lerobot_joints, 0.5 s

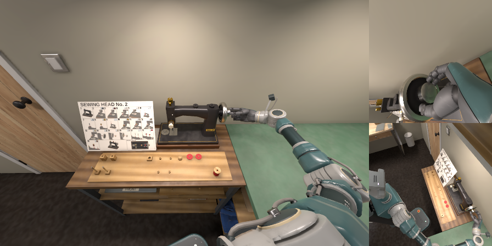R joints 7 64 0 66 136 -59 29, 549 -460 216, 34 94 0, 83 -30 -47, 49, tips 15 14 125, 24 79 125, 6 79 125, -10 40 63, -22 39 57. Torso joints 728. Base. Head -21 44. Camera 129 -36 654, 68 -25 -69, -35 -94 0
{"j1.pos": 7.5, "j2.pos": 64.1, "j3.pos": 0.1, "j4.pos": 65.9, "j5.pos": 135.6, "j6.pos": -58.8, "j7.pos": 29.4, "grip.pos": 52, "thumb_x.pos": 15.1, "thumb_y.pos": 14.4, "thumb_z.pos": 124.6, "index_x.pos": 24.3, "index_y.pos": 79.0, "index_z.pos": 125.3, "middle_x.pos": 6.5, "middle_y.pos": 78.7, "middle_z.pos": 125.0, "ring_x.pos": -9.9, "ring_y.pos": 40.1, "ring_z.pos": 63.1, "little_x.pos": -21.6, "little_y.pos": 39.1, "little_z.pos": 56.5, "t1.pos": 727.8, "forward.pos": 0.0, "left.pos": 0.0, "turn_left.pos": 0.0, "pan.pos": -20.6, "tilt.pos": 43.7}

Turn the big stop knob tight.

{"j1.pos": 18.0, "j2.pos": 44.3, "j3.pos": 16.4, "j4.pos": 48.8, "j5.pos": 139.6, "j6.pos": -75.4, "j7.pos": -30.0, "grip.pos": 43, "thumb_x.pos": 15.1, "thumb_y.pos": 19.4, "thumb_z.pos": 124.6, "index_x.pos": 24.0, "index_y.pos": 74.1, "index_z.pos": 125.3, "middle_x.pos": 6.5, "middle_y.pos": 73.7, "middle_z.pos": 125.0, "ring_x.pos": -9.9, "ring_y.pos": 40.2, "ring_z.pos": 65.4, "little_x.pos": -20.7, "little_y.pos": 39.5, "little_z.pos": 60.0, "t1.pos": 727.9, "forward.pos": 0.0, "left.pos": 0.0, "turn_left.pos": 0.0, "pan.pos": -20.6, "tilt.pos": 43.7}
